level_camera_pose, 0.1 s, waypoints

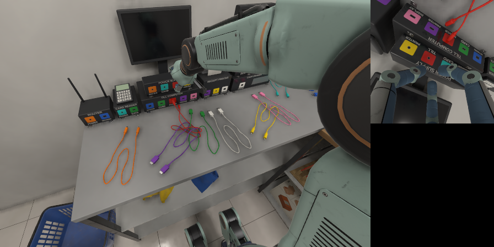R -27 322 547, -25 71 66, -93 0 -36, 25, tips 0 -20 146, 17 10 147, -18 10 147. Base. Head -21 47. Camera 490, 0 73 68, 100 0 0
R493581387475571566407500464025t500500500i500500500m500500500 B500500500 E500500

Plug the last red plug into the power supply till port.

R495582386481578559404498471025m500499500 E503500
